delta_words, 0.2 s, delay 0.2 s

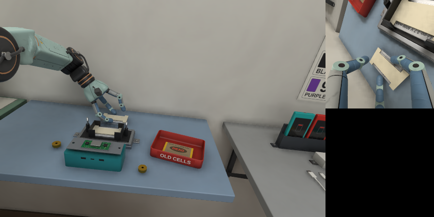R -144 386 707, 66 75 -1, -75 66 1, 57, tips 0 -37 147, 32 19 147, -32 18 147. Camera 1275, 5 44 90, 99 -12 0

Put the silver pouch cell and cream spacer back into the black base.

R left 1 down 4 close 23t500509498i487493496m512493497
